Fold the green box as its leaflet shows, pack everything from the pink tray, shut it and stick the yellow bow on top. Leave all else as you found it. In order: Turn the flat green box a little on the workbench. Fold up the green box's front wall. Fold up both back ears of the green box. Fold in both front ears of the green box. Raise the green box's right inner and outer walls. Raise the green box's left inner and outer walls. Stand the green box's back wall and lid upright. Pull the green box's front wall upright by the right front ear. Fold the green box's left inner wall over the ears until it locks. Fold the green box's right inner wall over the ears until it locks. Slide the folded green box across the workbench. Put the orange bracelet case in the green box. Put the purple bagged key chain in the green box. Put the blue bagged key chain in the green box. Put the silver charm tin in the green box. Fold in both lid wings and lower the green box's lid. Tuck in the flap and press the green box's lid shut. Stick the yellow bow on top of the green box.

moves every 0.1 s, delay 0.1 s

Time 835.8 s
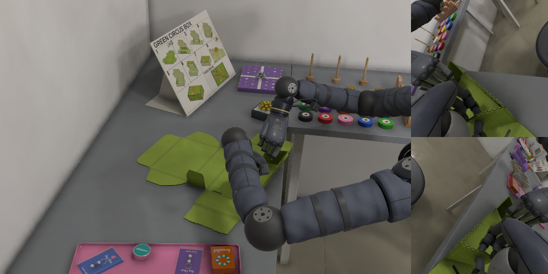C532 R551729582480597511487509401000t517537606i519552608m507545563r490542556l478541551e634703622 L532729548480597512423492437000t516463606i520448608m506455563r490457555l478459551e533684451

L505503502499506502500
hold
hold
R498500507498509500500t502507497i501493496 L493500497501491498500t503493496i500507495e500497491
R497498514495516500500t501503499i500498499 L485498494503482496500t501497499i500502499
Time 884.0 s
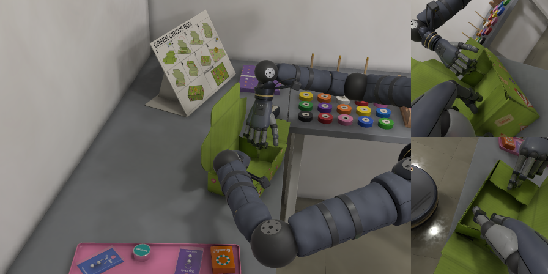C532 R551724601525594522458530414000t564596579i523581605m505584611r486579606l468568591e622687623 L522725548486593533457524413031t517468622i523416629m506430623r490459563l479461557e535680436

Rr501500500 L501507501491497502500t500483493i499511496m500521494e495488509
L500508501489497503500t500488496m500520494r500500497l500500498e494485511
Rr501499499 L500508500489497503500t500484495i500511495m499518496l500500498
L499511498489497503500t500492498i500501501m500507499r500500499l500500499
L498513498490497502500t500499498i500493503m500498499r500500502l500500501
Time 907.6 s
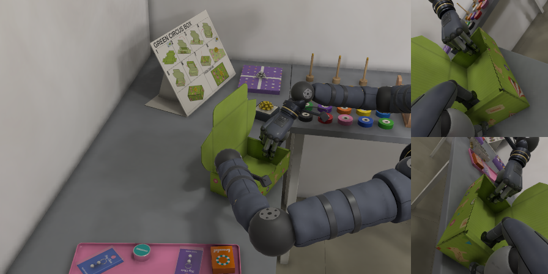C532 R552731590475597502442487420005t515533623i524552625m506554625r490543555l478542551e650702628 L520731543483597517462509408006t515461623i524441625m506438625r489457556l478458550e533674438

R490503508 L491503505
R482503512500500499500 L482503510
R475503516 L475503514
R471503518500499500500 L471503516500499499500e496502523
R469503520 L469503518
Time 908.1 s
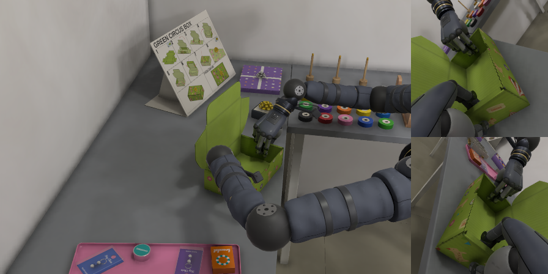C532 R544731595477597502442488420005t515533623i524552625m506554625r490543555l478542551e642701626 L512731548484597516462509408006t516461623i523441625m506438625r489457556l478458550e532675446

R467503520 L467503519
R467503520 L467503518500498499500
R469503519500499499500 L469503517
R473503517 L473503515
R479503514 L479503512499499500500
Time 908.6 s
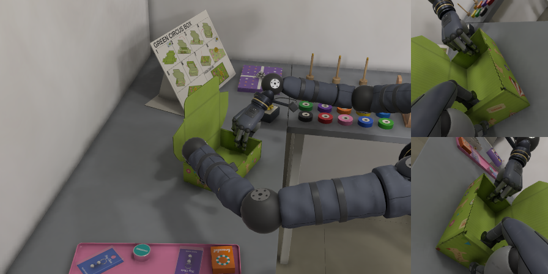C532 R528731604477597501443488419005t515533623i524552625m506554625r490543555l478542551e626697620 L497731557484597516463509407006t516461623i523441625m506438625r489457556l478458550e531678462

R486503509 L485503508
R493503505 L492503504
hold
hold
R497503502500499500500t501506499i499496499m500496499 L503503500502504499500t501494498i500503499m500502499
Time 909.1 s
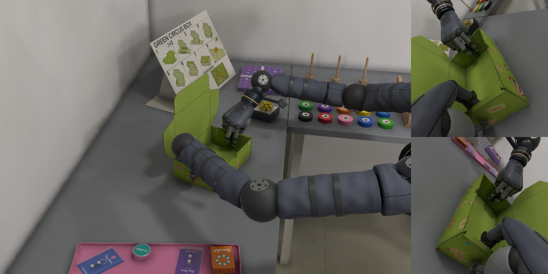C532 R523731607477597501443488419005t515533623i524552625m506554625r490543555l478542551e622695618 L492731560484597515464508407006t516461623i523441625m506438625r489457556l478458550e531678467

R496503502500498500500t500502500i500499500m500499500 L508503501503509498500t500498500i500501500m500501500
R496503501t500499500i500501500m500501500 L507503501502507498500t500501500i500499500m500499500
Rt500499500i500503500m500503500 Lt501502500i500498500m500497500
R499502500t500498499i500505500m500504500 Lt501502499i500496500m500495500
Rt500497499i500505500m500505500 Lt501503500i500495500m500495500
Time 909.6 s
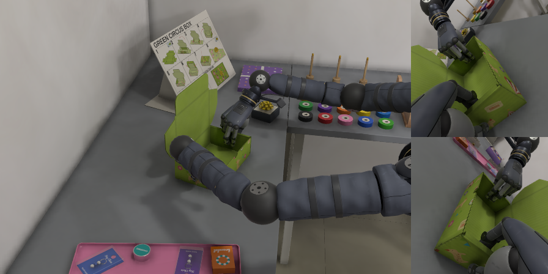C532 R522731608477597501445488418010t514530624i524553625m506556625r490543555l478542551e620694618 L494731560487597519456512411011t515464623i523440625m506437625r489457556l478458550e532680467

R500502500500500500500t500492500i500514500m500510500r500497503l500498503 Lt501507500i500494500r500502505l501501503
Ri500512500m500509501r500498507l500499503 Lt501509501
R500502500t501497501i500509500r500498507l501498506 Lr501502509l501502506
Rt501502501r500500511l501499503 Lt500504501r500501507l500501503
Rt501504501m500501500r500500510 Lr500500508
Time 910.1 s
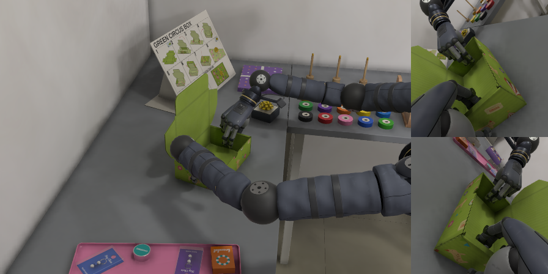C532 R522731608476597501445488417029t514522624i524567625m506566625r490540560l478541554e620694618 L494731561487597519456512411025t516473624i524433625m506433625r490459560l478460554e532680467

Rt500503500r500501509l500500502 Lt499500500r500500507l500500502
Rr499501508 Lr500500507
Lr500500506
Rl500500502 Ll501500502
hold
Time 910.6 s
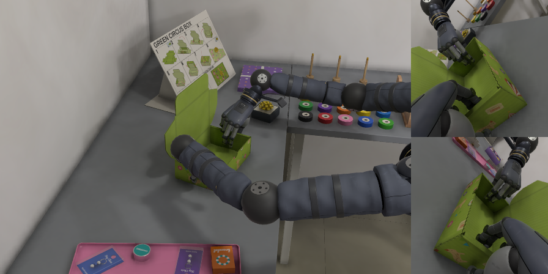C532 R522730608476597502445487418026t515526624i524567625m506567625r489539568l478540559e621694618 L494731560486597520456512411026t515474624i524433625m506433625r490461568l479461559e531680467

R498505499t500497500i500503500m500503500 L499504501t500502500i500497500m500498500
R498502499r500502504 L499501501r500499503l500500501
R498497499t500496500i500504500m500504500l501499501 L499496501500501499500t500505500i500495500m500495500e499494500
R499491499498499500500t500497500i500503500m500504500r501501502e499494503 L499489501501501498500
R500485499497499501500 L499484500503501498500
R501488500498499501500r501499497 L500488499r500500496
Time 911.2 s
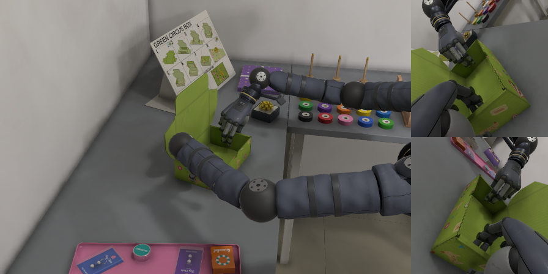C532 R521727608476597499445485418035t515522624i524572625m506572625r490541571l479539560e621692619 L494727561489597522456515412036t515479624i524428625m506428625r490460571l479461560e531677466

R500495500r500498496 L501495499
Lr500500498
Rr500500498 Lr500500498
hold
Rr500501499
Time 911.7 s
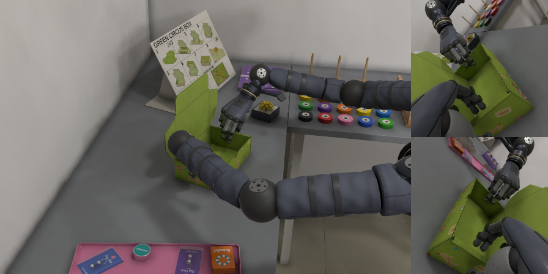C532 R521726608475597498446485417036t515521624i524572625m506573626r490539567l479539560e620692619 L494726560489597523455515412037t515479624i524428625m506427625r490460567l479461560e531677466

R501499499
hold
R501500500
hold
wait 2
R500484500t500498500i500502500m500502500 L500480501499500500500t500502500i500497500m500498500
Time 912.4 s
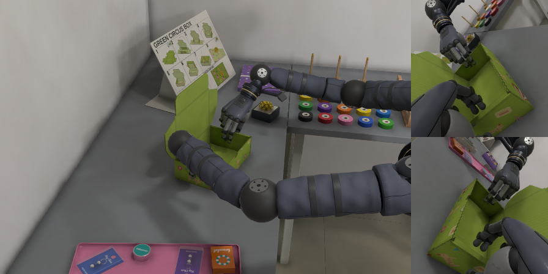C532 R522726608475597498446485417036t515521624i524572625m506573626r490540567l479539560e621692619 L494726561489597523455515412037t515479624i524428625m506427625r490460566l479461560e531677466

R501467500501500500500t500496500i500504500m500504500 L501461499499499500500t500505500i500495500m500495500
R504458501501501500500t500495500i500505500m500505500 L503455490499498500500t500506500i500494500m500494500
R510461503499502500500m500503500 L506464477499497499500e497482473
R523473505498504499500t500496500i500503500m500503500 L510476462499494498500t500505500i500495500m500495500e500486454
R537486507498507499500t500497500i500503500m500503500 L515488451498492497500e504488443
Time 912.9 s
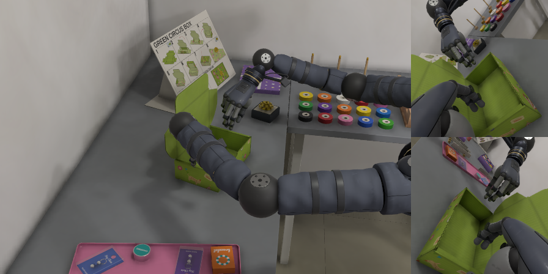C532 R524709609475597499444484419046t515517624i524577626m506578626r490540567l479539560e624686624 L496708554489597521459514410048t515485624i524422625m506421625r490460566l479461560e530668454

R546493508498509498500 L519493446497491496500t500506500i500495500m500495500
R549493509497510498500t500497500i500503500m500502500e551504521 L519492446496491496500t501503500i500497500
R548493508497510498500e551501518 L518494446496490496500t501506500i500495500m500495500
R547494508497509498500t500497500i500502500m500502500e551497515 L517494445496490496500t500503500i500497500m500497500
R547494508497509498500 L518494445496491497500t500506500i500494500m500494500
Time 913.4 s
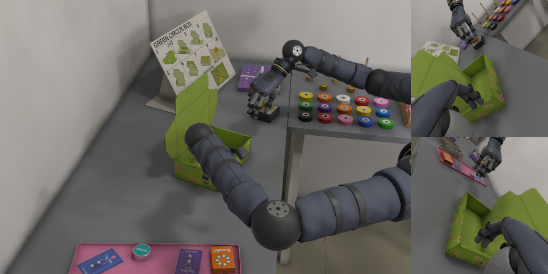C532 R549704613478597499431483430053t514513624i524581626m506581626r490540567l479539560e651688635 L505705525492599513476511403061t515491624i524415625m507415625r490460566l479461560e538663424

R547493509498510498500t501498500i500502500m500502500 L518494446496491497500t500503500i500497500m500497500
R547493508498510498500 L518494446496491496500t500506500i500494500m500494500
R547494508497509498500t500498500i500502500m500502500 L518494446496491496500t500503500i500497500m500497500
R547494509497509498500t500498500 L517494446496491497500t500507500i500494500m500494500
R547493509498509498500t500497500i500502500m500503500 L517493446497491497500t500503500i500497500m500497500
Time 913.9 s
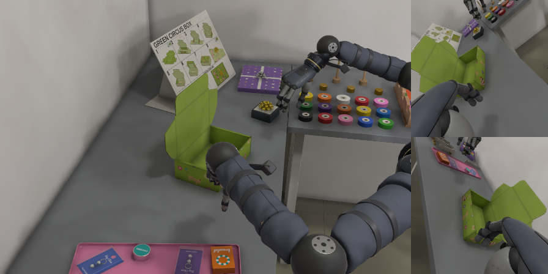C532 R572701617480598499420483443057t515511624i524583626m506583626r490540567l479539560e674683638 L514702499495600506492506401074t515497624i524409625m507408625r490460566l479461560e551662404

R548493508498509498500t500498500i500502500 L518493445497491496500t500506500i500494500m500494500
R544494508498509498500 L517494449496491496500t500504500
R527496505498506499500 L510496468
R509499502499502499500
L498502501499500499500
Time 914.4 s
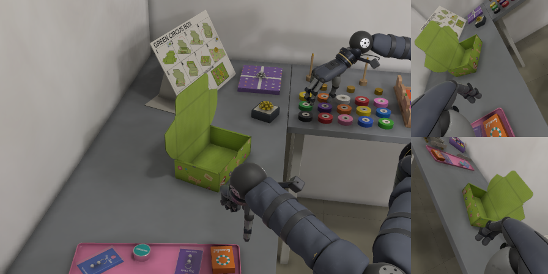C532 R594698621482598498412483456062t515508624i524585626m507586626r490540567l479539560e701665634 L523698473499600501507501400088t515504624i524402625m507402625r490460566l479461560e571660388

R498501502
L500500500
hold
hold
hold
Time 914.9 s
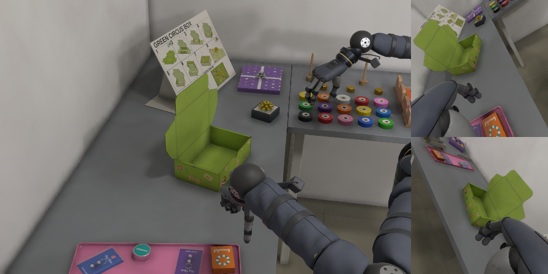C532 R594698621483598498411484457062t515508624i524585626m507586626r490540567l479539560e701665634 L523699473500600500507500400088t515505624i524402625m507402625r490460566l479461560e571660388

L499499500
hold
hold
hold
B501500500
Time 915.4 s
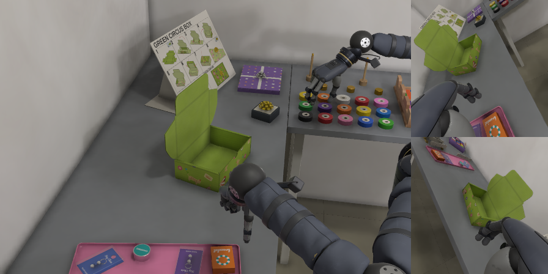C532 R594698621483599498411484457062t515508624i524585626m507586626r490540567l479539560e701665634 L523698473500600500507500400088t515505624i524402625m507402625r490460566l479461560e571660388

B510500500
B523500500
B532500500
B530500499
L499501501 B518500499
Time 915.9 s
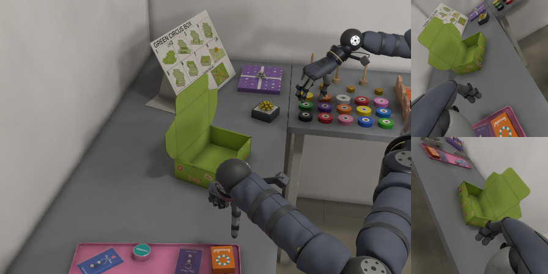C532 R583699627483599498411484456062t515508624i524585626m507586626r490540567l479539560e691665639 L512699479500600500507500400088t515505624i524402625m507402625r490460566l479461560e562660394

hold
hold
hold
L498501501
hold
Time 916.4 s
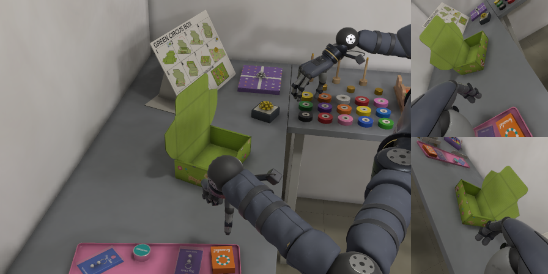C532 R584698627483598498411484457062t515508624i524585626m507586626r490540567l479539560e690665640 L512698479500600500507500400088t515505624i524402625m507402625r490460566l479461560e560660395

hold
hold
hold
hold
L500518500
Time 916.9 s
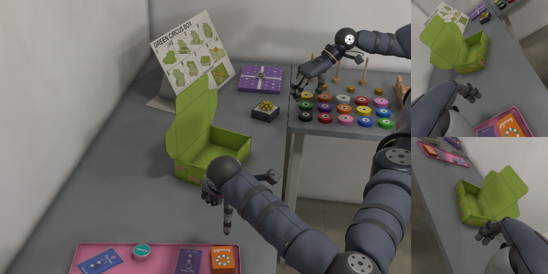C532 R583698628483599498411484456062t515508624i524585626m507586626r490540567l479539560e690665640 L512699479500600500507500400088t515505624i524402625m507402625r490460566l479461560e560660395

L500535500
L500543499
L500540500
L500525500
L500509500
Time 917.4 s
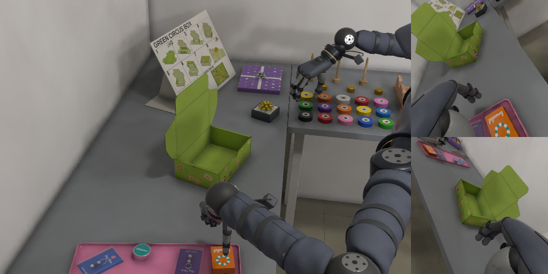C532 R583698628483599498411484456062t515508624i524585626m507586626r490540567l479539560e690665640 L512716479501600500507500400088t515505624i524402625m507402625r490460566l479461560e561661394

hold
hold
L500519501t500499500m500501500
L500537501500499500500t500494501i500502500m500503500r500500499l500500499
L500540501t500498500m500502500r499500500l500501500
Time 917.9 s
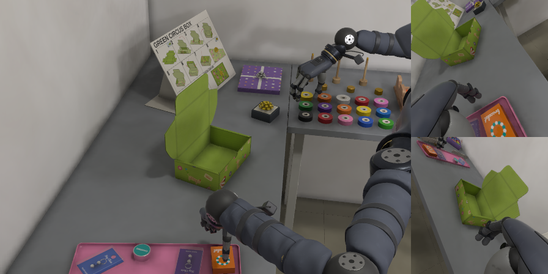C532 R583698628483599498411484456062t515508624i524585626m507586626r490540567l479539560e690665640 L512722479500600500507500400087t515504624i524402625m507402625r490460566l479461560e560661395

L500531500t500494501i500503501m500503501r500500499l500500499
L501518500t500501500i500501500m500500501r500500501l500500501
L500508500
L500503499m500499500
L500503497
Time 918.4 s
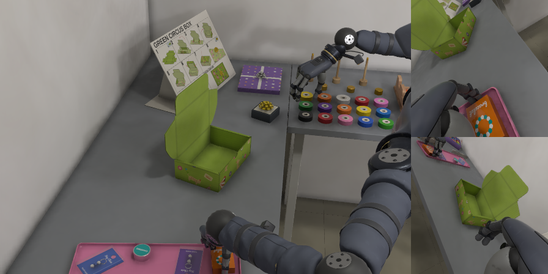C532 R583698628483599498411484456062t515508624i524585626m507586626r490540567l479539560e690665640 L512734479500600500508500400082t515502625i524405626m507404626r490460567l478461560e558662396

L500504497
L500504498
hold
L500501500
Lt500497500i500504500m500504500
